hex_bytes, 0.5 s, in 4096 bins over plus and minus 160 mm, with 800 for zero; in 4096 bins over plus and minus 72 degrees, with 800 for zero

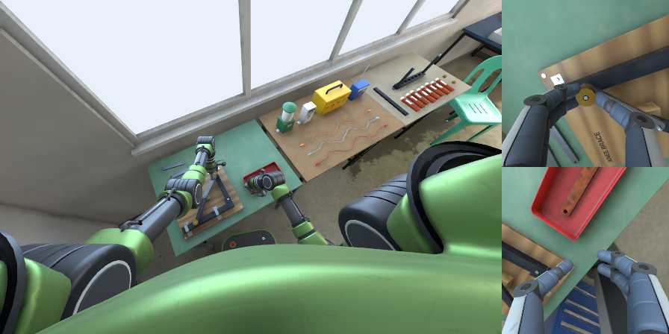R 26 868 277, 0 100 0, 94 0 -34, 35, tips 0 -27 145, 12 25 146, -12 25 146. L -220 930 414, 0 100 5, 3 5 -100, 20, tips 0 22 144, 12 -15 146, -12 -15 146. Base. Camera 1827, 0 90 44, 100 0 0

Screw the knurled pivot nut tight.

800800800800800800B978008008008008008008008008008048087FF802852E5AF5F8007F07F280080C7FA80081A7F2800800800
